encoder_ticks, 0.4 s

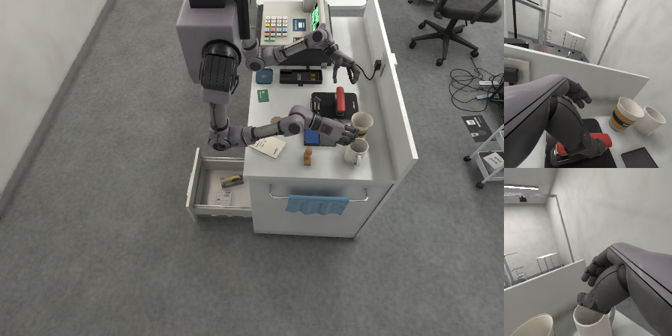R joints -12 -3 126 155 37 -107, 521 -179 929, 82 27 -51, 49 -79 38, 20, tips 15 29 124, 22 64 125, 5 64 126, -12 65 122, -32 66 110. L joints 8 6 113 48 -71 27, 526 127 899, 0 -82 -57, -100 0 0, 68, tips 15 -5 124, 24 -88 126, 5 -88 125, -15 -89 122, -37 -88 109. Torso joints 417. Base. Camera 219 -949 1888, -7 52 -85, 100 7 -4
1917,2019,3484,3808,2472,828,20,15,29,124,22,64,125,5,64,126,-12,65,122,-32,66,110,2135,2116,3329,2597,1236,2357,68,15,-5,124,24,-88,126,5,-88,125,-15,-89,122,-37,-88,109,417,0,0,2048

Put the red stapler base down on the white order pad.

1917,2019,3483,3808,2471,828,20,15,29,124,22,64,125,5,64,125,-12,65,122,-32,66,110,2111,2076,3259,2581,1296,2281,51,16,-21,123,24,-81,125,5,-83,125,-14,-84,122,-35,-84,110,417,0,0,2048
